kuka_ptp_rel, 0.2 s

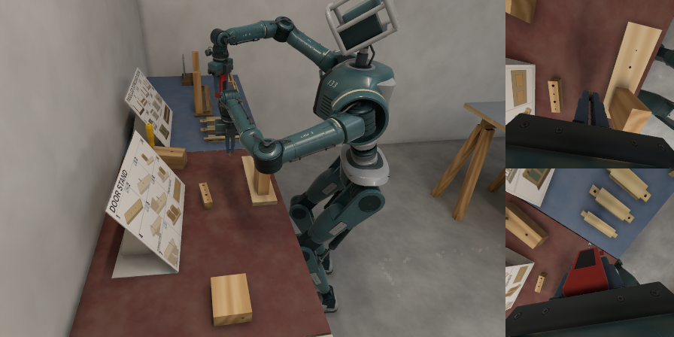R joints 118 23 -116 70 -62 87 -110, 552 -156 299, 0 -1 -100, -49 -87 1, 42. L joints 74 29 -70 96 76 -102 -14, 473 112 163, 1 0 -100, -97 -23 -1, 6. Torso joints 388. Base. Camera 304 1154 822, 6 -81 -58, -99 -10 3

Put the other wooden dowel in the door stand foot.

R: GRIP(32.0)
L: PTP_REL {A1 1.08, A2 -2.21, A3 -3.48, A4 7.03, A5 1.36, A6 1.00, A7 20.35}
L: GRIP(0.4)
